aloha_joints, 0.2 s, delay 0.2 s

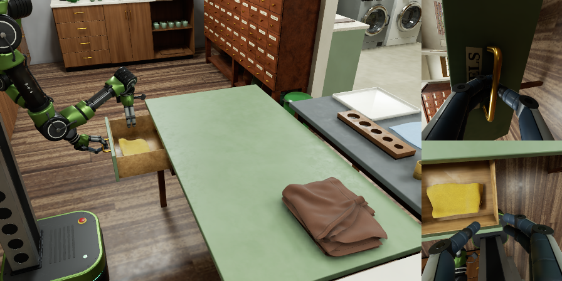R joints -22 8 105 31 -97 122, 471 -12 903, 0 -10 -99, -2 -99 10, 39, tips 0 -29 146, 12 28 147, -12 28 147. L joints -40 -31 91 -28 -40 58, 348 147 704, 93 -1 -37, -37 0 -93, 0, tips 0 5 143, 12 1 145, -12 0 144. Torso joints 658. Base. Camera 320 -1504 1687, 29 80 -52, 94 -34 0
[-0.704, -0.548, 1.580, -0.492, -0.699, 1.018, 0.00, 0.000, 0.005, 0.143, 0.012, 0.001, 0.145, -0.012, 0.000, 0.144, -0.391, 0.142, 1.828, 0.545, -1.685, 2.122, 0.31, 0.000, -0.029, 0.146, 0.012, 0.028, 0.147, -0.012, 0.028, 0.147, 0.658, 0.000, 0.000, 0.000]

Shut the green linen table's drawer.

[-0.593, -0.508, 1.568, -0.425, -0.682, 0.860, 0.00, 0.000, -0.012, 0.134, 0.012, 0.012, 0.137, -0.012, 0.009, 0.139, -0.391, 0.143, 1.827, 0.545, -1.684, 2.122, 0.31, 0.000, -0.029, 0.146, 0.012, 0.027, 0.147, -0.012, 0.027, 0.147, 0.658, 0.000, 0.000, 0.000]
